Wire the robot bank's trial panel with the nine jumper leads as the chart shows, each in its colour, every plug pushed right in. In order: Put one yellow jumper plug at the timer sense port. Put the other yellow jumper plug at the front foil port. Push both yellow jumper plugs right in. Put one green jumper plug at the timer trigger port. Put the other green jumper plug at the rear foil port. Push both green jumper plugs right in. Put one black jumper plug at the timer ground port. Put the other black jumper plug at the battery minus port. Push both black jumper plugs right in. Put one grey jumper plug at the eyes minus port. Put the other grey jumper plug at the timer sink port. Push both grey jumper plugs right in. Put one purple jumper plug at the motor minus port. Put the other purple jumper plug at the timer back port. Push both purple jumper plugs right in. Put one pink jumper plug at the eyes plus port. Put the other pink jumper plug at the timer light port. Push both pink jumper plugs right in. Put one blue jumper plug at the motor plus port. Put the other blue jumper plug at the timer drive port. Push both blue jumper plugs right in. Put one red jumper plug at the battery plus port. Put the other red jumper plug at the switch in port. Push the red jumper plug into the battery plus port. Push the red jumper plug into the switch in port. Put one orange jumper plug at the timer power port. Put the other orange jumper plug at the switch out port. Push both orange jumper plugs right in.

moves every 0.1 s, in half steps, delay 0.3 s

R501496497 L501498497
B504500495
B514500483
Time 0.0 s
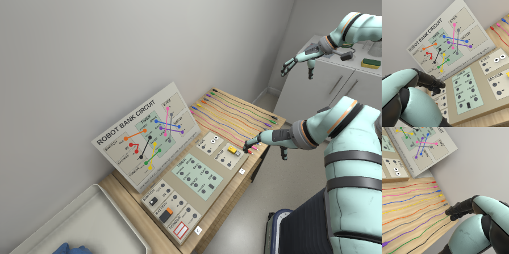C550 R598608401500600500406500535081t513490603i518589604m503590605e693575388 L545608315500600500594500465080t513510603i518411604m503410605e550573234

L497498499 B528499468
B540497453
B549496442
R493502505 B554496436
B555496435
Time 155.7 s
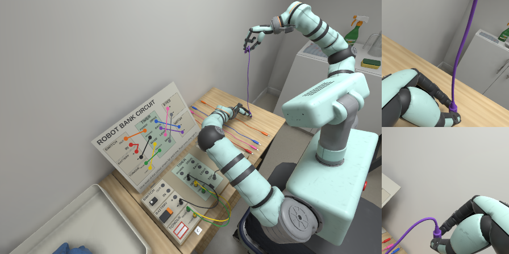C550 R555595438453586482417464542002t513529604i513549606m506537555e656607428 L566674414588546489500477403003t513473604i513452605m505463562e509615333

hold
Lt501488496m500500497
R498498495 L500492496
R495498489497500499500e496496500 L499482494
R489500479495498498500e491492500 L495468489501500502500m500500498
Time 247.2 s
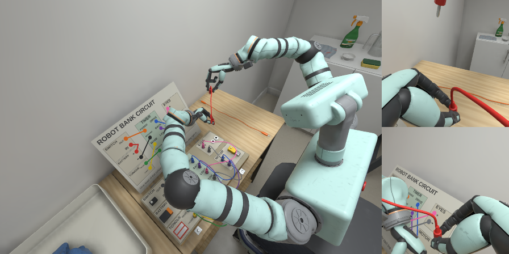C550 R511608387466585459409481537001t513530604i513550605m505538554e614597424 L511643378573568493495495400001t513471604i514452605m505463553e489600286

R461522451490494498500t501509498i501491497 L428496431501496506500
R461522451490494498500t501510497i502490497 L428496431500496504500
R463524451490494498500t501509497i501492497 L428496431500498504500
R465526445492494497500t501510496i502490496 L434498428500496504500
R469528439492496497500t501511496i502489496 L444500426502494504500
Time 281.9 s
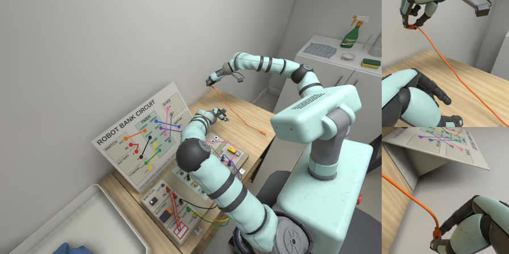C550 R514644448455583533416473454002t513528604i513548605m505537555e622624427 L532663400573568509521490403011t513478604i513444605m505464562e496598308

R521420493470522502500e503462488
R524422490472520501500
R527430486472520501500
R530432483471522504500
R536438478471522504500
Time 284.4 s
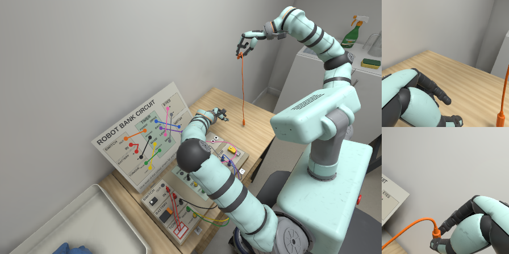C550 R545595427453586482417464543002t513528604i514549606m505537555e646606417 L532663400573568509521490403011t513478604i513444605m505464562e496598308

hold
hold
hold
L508502499498502496500
L517510499495504493500
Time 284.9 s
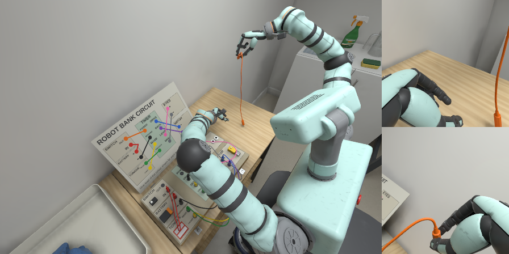C550 R545595427453586482417464543002t513528604i514549606m505537555e646606417 L532663400573568509521490403011t513478604i513444605m505464562e496598308

L530520500493510488500
L544528500489514481500
L548532501489516479500
L550532500490516478500
L546524500493510484500
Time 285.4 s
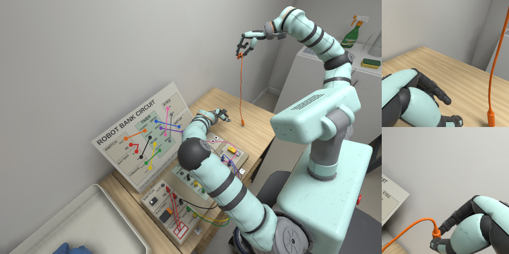C550 R545595427453586482417464543002t513528604i514549606m505537555e646606417 L536666400577564503516486402011t513478604i513444605m505464562e496601311

L539514498495506489500
L531504497498504495500
L525500498
L518498496
L512498497
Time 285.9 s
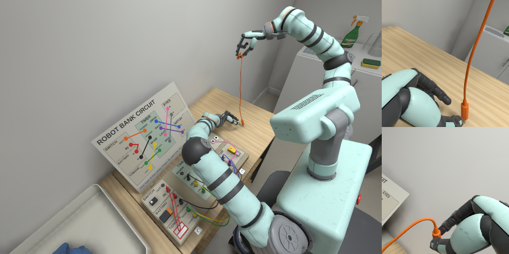C550 R545595427453586482417464543002t513528604i514549606m505537555e646606417 L549673400586549488501475403011t513478604i513444605m505464562e498612319

hold
hold
hold
L501494497
L502494499t499498500i500504500
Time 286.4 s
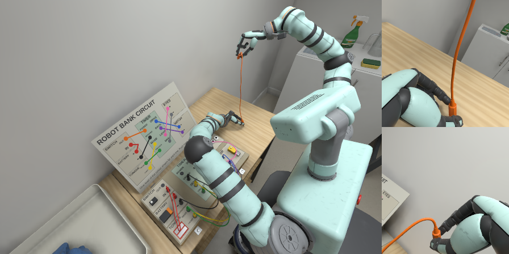C550 R545595427453586482417464543002t513528604i514549606m505537555e646606417 L553673401586549488501475403011t513478604i513444605m505464562e499612320

Lt500495500i501506500
Li501506500
Lt500496500i501506500
Lt500496500i501506500
Li500506500
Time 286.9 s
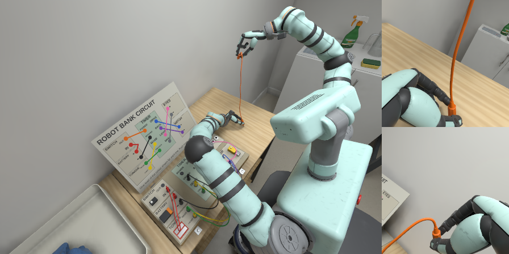C550 R545595427453586482417464543002t513528604i514549606m505537555e646606417 L553673401586549488501475403008t513476604i513447606m505464562e499612320

Lt500497499i500504498
Lt500492497i501508496m500500498
Lt501487495i502512494m500500497
hold
Li502511496m500500497
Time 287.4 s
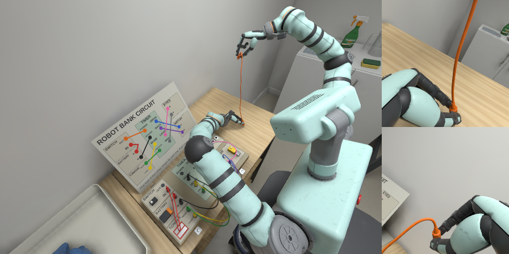C550 R545595427453586482417464543002t513528604i514549606m505537555e646606417 L553673401586549488501475403002t513473605i513452606m505464562e499612320

hold
Lm500500497
hold
hold
R497498493497500499500 L499488494t501489497m500500497
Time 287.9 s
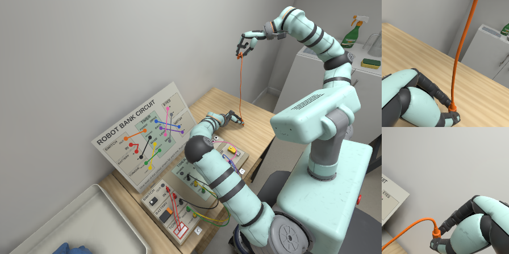C550 R545595427453586482417464543002t513528604i514549606m505537555e646606417 L553673401586549488501475403001t513472604i514453605m505464558e499612320

R491498484497498499500e494492501 L497476493501500502500
R484500472495496498500 L491458489502498504500
R478504464494496496500 L484444483504498505500
R467512455492494497500 L468440477504502505500m500499499
R458516449489494496500 L451436473504504505500
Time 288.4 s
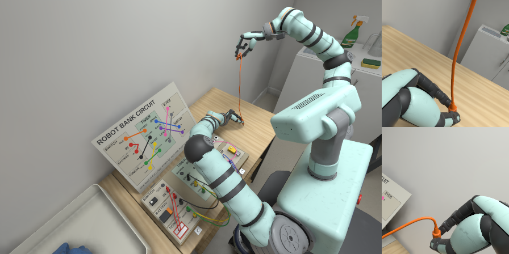C550 R543595424454586479416466543002t513528604i514549606m505537555e645605417 L552668400586551489502476403001t513472604i514452605m505463554e499607318

R452520445489494496500t501506498i500494498 L436442469505506507500
R448524442489492496500 L426448465505508507500
R448526440491492495500t502507498i501493497 L421450465505510507500
R448526440491494495500t501508497i501492497m500501499e452490501 L419452464505510507500
R448526440489494496500t501505498i501495498e450490500 L418454462506510508500
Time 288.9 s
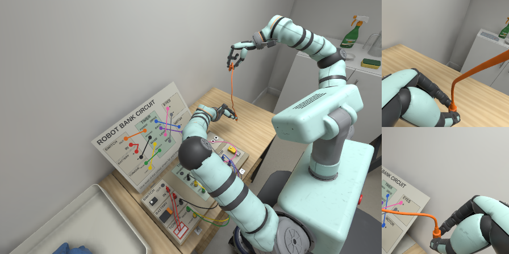C550 R532601411460586468412474540002t513528604i513548606m505537555e636603418 L537653393582556489500481402002t513472604i514453605m505462553e496597307

R448526440489492496500t501506498i501494498e446494502 L418460457506508508500
R449524439490494498500t500505499i500495499 L420466452505506507500
R449524439490494498500t500506498i501494498m500499500 L422478442504504505500
R450522441492494497500t500508498i501492497 L424488435504500505500
R450520441492494497500t500506499i501494498 L427492432504498505500
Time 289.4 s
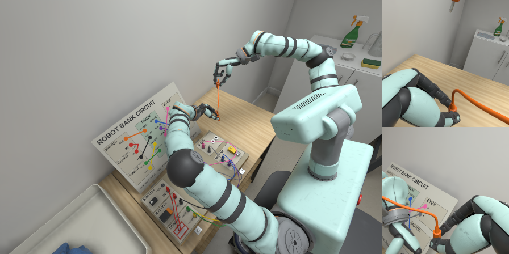C550 R519608396465584459409481537002t514528604i513548606m505538554e626601418 L517643384578561486494485401002t512472604i514453605m505462553e491594297

R451520438492494497500t500505499i501495499 L428494429504498505500e472516440
R452518440492496497500t500506498e438496483 L428494429504498505500e471522438
R450518441492496497500t500507498i501493498e437496482 L426496430505496507500
R452518440492494497500t500508498i501491497e435502480 L428496429505496507500t503488496e479524446
R454524439490494498500t501509497i502490496m500501499e437508480 L429496428504498505500e479530448
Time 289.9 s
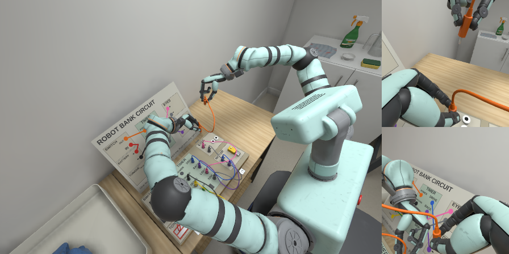C550 R505615380471582450407487533002t514528604i513549606m505537554e610600416 L496641366575565490496490401002t512472604i514453605m505462553e484595281

R454526439490496498500t501510497i502489496 L432496429502496505500
R459530437492496497500t501512496i502489496 L439498431502494505500
R464538433493496499500 L446500432504494505500e490528452
R469544429493496499500 L453502433504492505500
R471550428492494497500 L457504431502490505500
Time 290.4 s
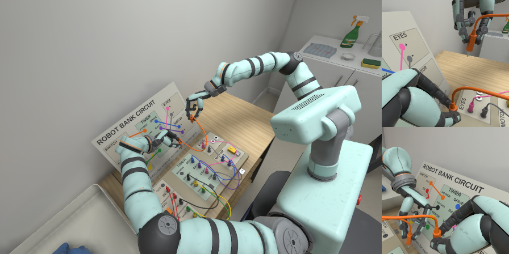C550 R490623361478578442404494529002t513529604i514548606m505538553e590600409 L474641345572569498502495400002t514472604i514452605m505462553e479601260

R473552429492494497500 L462504434502488504500
R475554432493496499500t501510496i501490496 L464506437503488503500
R479554442493498499500t501511496i501489496 L470514446502490504500
R484556453496498500500 L477524458502490504500
R491558469t501509497i502490497e470518481 L485534471501490502500
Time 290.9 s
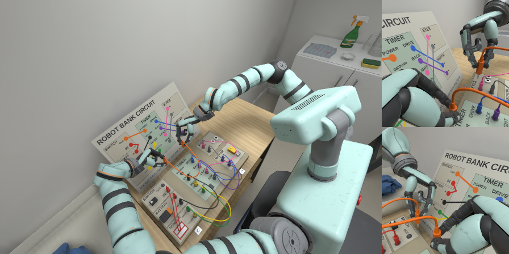C550 R481638341483575436403499524001t513529604i514548606m505538553e576604401 L461643327569572508512499401002t514472604i514452605m505462553e480607244

R494556481498500501500t500505498i501494498 L493542479499490503500
R497550488t500504499i501495498m500500501 L496542486499490503500t501488496
R500544491m500499501 L499538492500492500500
R501532493m500499502 L499526494500494500500
R501520497 L502514495500496500500
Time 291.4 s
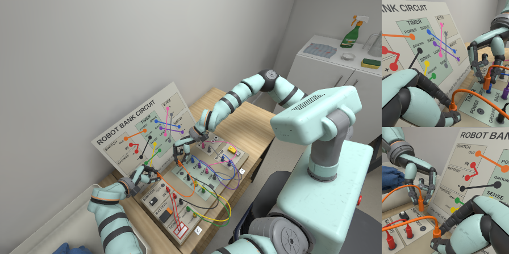C550 R477654333484573434403500523002t513528604i513548606m505538553e568609397 L457654319566573515522500402002t514472604i514452605m505462553e481611237

R504506498
L504498500
hold
hold
hold
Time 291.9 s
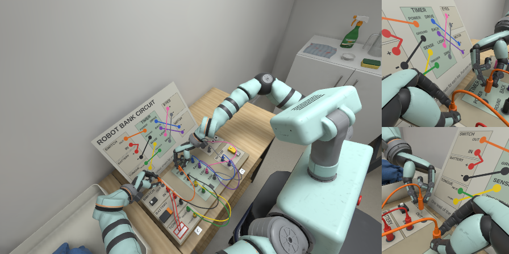C550 R477659332484573434403500523002t513528604i514548605m505537555e567611396 L456658318566573517525500403002t514472604i514452605m505462553e481613235

hold
R504498500 L504496500
R507498501 L507494501
hold
hold
hold
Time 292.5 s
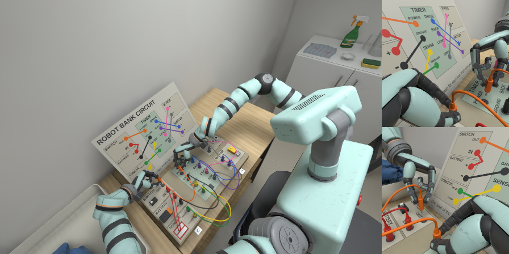C550 R477659332484573434403500523002t513528604i514548605m505537555e567611396 L456658318566573517525500403002t514472604i514452605m505462553e481613235

R504504500 L503502501
R504510500499500498500 L503508501503500501500
R504514500497500499500 L503514501
R503514501497500499500 L504516500503500501500t500488496
R503514501497500499500 L504512500
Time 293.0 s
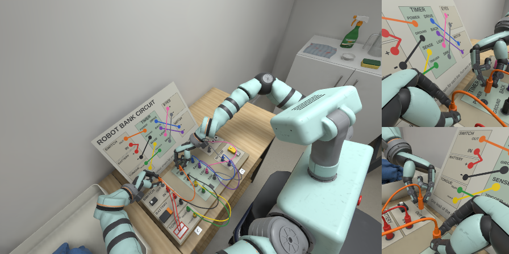C550 R477660332484573434403500523002t513528604i514548605m505537555e567611396 L456659319566573517525500403002t514472604i514452605m505462553e481613235

R504510500 L504510500
R504506500 L504506500
R504504500 L503502501
hold
hold
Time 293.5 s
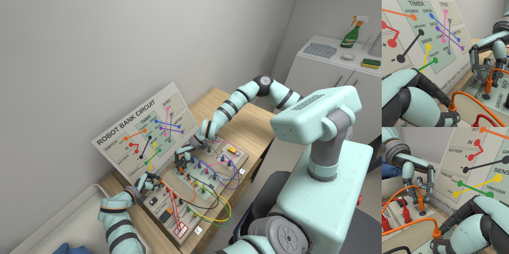C550 R477664333485572432403501523002t513528604i514548605m505537555e566614397 L457664319566573519525502403001t513472604i514452605m505462553e480614236

L504498498
hold
hold
R504502498502500499500 L503500501
R504506498501500497500t502509497i501493498 L503504501503500501500t502483494i503517493
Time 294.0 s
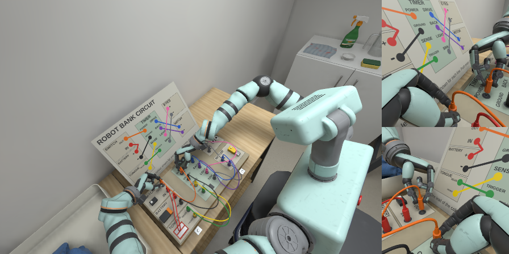C550 R477665333485572432403501523002t513528604i514548605m505537555e566615397 L457664319566573519525502403001t513472604i514452605m505462553e480614236

R504506498501500497500t501511497i501492498m500500499 L502506499t502481493i503519492
R502506499t501513496i501490497m500501498 L502506499t501481492
Rt501514495i502487495
Rt501515494i503484493 Li502519491
Rt501516493i503482492 Lt501482493
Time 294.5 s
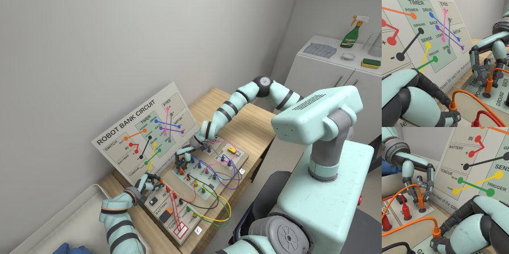C550 R477666333486573433403503523001t514530604i513549606m505537554e566615397 L457665319566573520525504403001t514471604i515453606m505462553e480615236

Rt501518492i503481491
Rm500500499
Rt501516494i497483492
Rt503516494i500481492
Rt503517493i500480491
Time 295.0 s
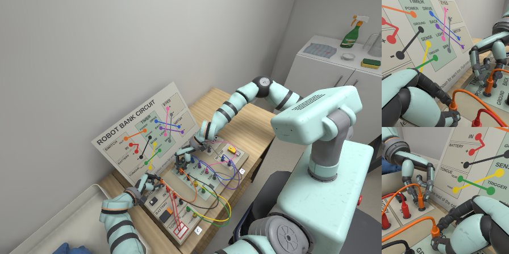C550 R477666333486573433403503523000t514531603i518548606m505538553e566615397 L456665319566573519525503403001t514471604i515453606m505462553e480615236

hold
R504498500i503481491
Rt502512496i501487495 L504496500t501488496i501513495
R504496498t500503499i500497499 Lt500497499i500503499
Rt500499500i501501500 Lt500501500i500499500
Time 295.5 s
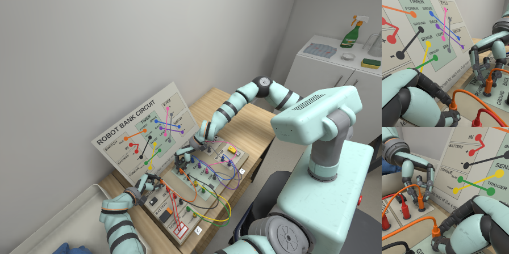C550 R477666333486573433403503523000t514531603i515548606m506538552e566615397 L456665319566573519525503403001t514471604i515453606m505462553e480615236

Rt500499500i500501500 Lt500501500i500499500
Rt500498500i500501500 Lt500502500i500498500
Rt500498500i500502500 Lt500502500i500498500
Rt500496500i500504500 Lt500504500i500496500
Rt500497500m500500501
Rt500499500m500499504 Lt500501500i499497499m500501504
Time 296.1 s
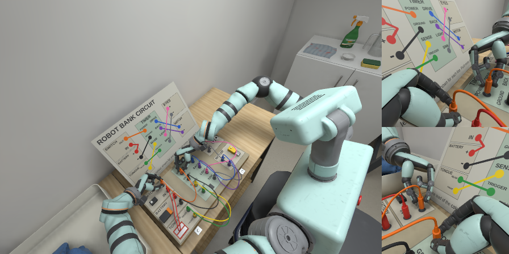C550 R477666333486573433403503523004t513528604i514551606m506538552e566615397 L457665319566573519525503403005t514474604i516450606m505462553e480615236

Rt500499501i499501500m500500505 Lt499500500i498498499m500500505
Rm500500505 Lm500500505
Ri499500499m500500505 Li498499500m500500505
Rm500500502 Lm500500502
Rm500500502 Lm500500502
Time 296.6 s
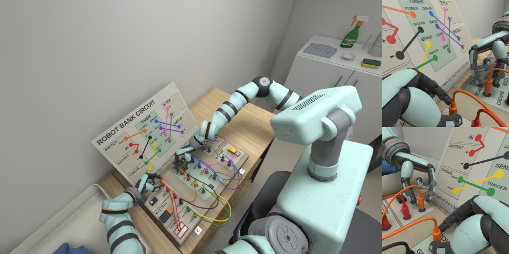C550 R477666333486573433403503523009t513525604i514555606m506537557e566615397 L457665319566573520525503403009t513476604i514446605m505463557e480615236

Rm500500502 Lm500500502
L502496499498500501500
R502496495502500504500 L504496500496500500500
R503494492502500505500m500499501e496492491 L505496502493500499500
L504496500
hold
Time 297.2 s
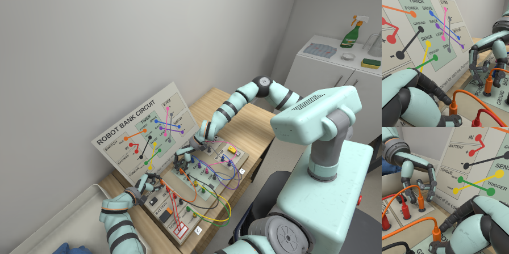C550 R477666332485573433403502523009t513524605i513555605m506537561e566615396 L457665319566573518525502403010t513476604i513445605m505463562e480614236

hold
Rt500504500i500498500 Lt500497500i500503500
Rt500505500i500497500 Lt500496500i500504500
Rt500505500i500496500 Li500505500
Rt500505500i500496500 Lt500497500i501505500
Ri500496500 Lt500497500i501505500
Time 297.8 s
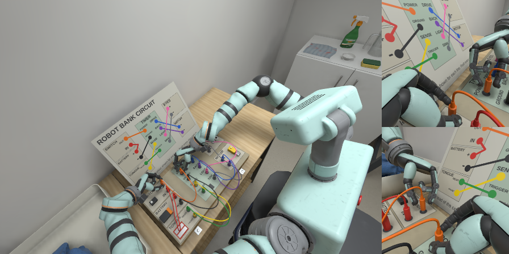C550 R477666332484573434403500523007t513526605i513554605m506536562e566613396 L457665319566573517525500403008t513475604i513446605m505463562e480614236

Rt500502499i500499500 Lt500499500
Rt501512495i502490496m500500499 Lt501494498i501507497
Rt502521491i503481492m500500497 Lt502484494i503515493m500500498
Rt503525489i504477489 Lt503476489i504522488m500500497
Rm500500497
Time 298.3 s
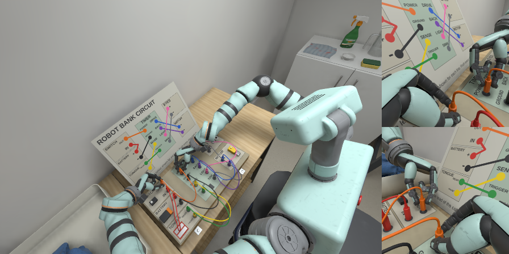C550 R477666332484573434403500523002t513529605i513551606m506536562e566613396 L457665319566573517525500403003t513473604i514451606m505463562e480614236

R504498500500496500500m500500497 L503496501500504500500i503522489m500500497
R503500501502482499500 L501498502500520500500
R498502501500468500500m500500497 L502500504500532500500m500500497
R498504501500462500500 L502504505500538500500
R499506503500460500500 L502506504500530500500
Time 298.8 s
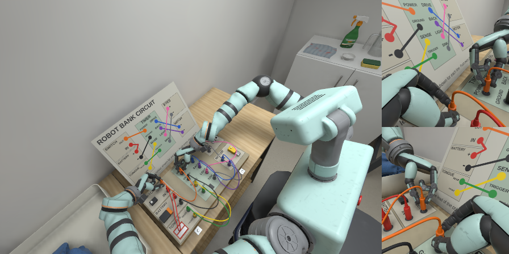C550 R477666332485573433402501522000t513531604i514549605m506536558e566614396 L457665319566573516524500403000t513471603i514453605m505463559e479614237

R497506499498460501500m500500498 L501506497500500500500m500500498
R499506498498470501500 L502506495500472500500
R504506498500500500500 L503506492498462501500
R504506500502528499500m500501499 L503504492498460501500t501478491m500499498
R507506501503538501500 L504504494500460500500
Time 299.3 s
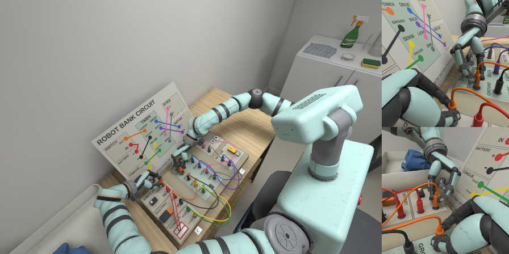C550 R477666332510573432401501485000t514532604i515549605m506537555e561637397 L457666319568573504506501400000t515470603i513452605m506463555e477615243

R506506499501540502500 L503504497500470500500
R506506499500540500500 L502504499500500500500
R504506500501528497500 L501504502498526501500
R501506502502500499500 L500506504498536501500
R498506501502474499500 L500506504500538500500
